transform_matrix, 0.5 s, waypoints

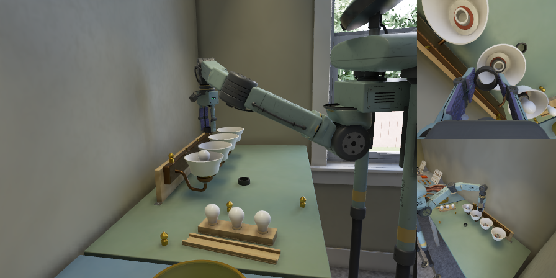R 640 -369 224, 0 0 -100, -61 79 0, 46. Base. Camera 645 953 454, 0 -98 -21, -100 1 -5
matrix: -0.795 -0.607 -0.003 0.640 -0.607 0.795 0.001 -0.369 0.001 0.003 -1.000 0.224; gripper: 0.046
base: 0.000 0.000 0.000

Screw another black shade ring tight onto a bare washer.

matrix: -0.460 -0.888 -0.005 0.586 -0.888 0.460 -0.002 -0.478 0.003 0.003 -1.000 0.203; gripper: 0.041
